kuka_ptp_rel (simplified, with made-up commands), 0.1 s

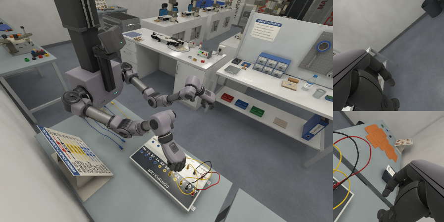R joints 68 -11 67 -30 -93 2, 710 -245 302, 8 -28 -96, 98 -17 13, 12, tips 15 28 124, 22 65 125, 5 43 75, -11 40 66, -27 38 59. L joints 69 -13 65 -34 -93 6, 711 240 302, 6 30 -95, -96 -25 -14, 11, tips 15 -28 124, 22 -65 126, 5 -44 74, -11 -40 66, -27 -37 60. Torso joints 338. Base. Camera 795 -551 936, -32 66 -68, 87 49 6

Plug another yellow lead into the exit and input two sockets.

R: PTP_REL {A1 0.05, A2 -0.01, A3 -0.09, A4 0.00, A5 0.04, A6 0.04}
R: GRIP(12.0)
L: PTP_REL {A1 0.06, A2 0.03, A3 -0.09, A4 0.02, A5 0.04, A6 0.02}
SET_base({forward -10.3, left 17.0, turn_left -2.12})
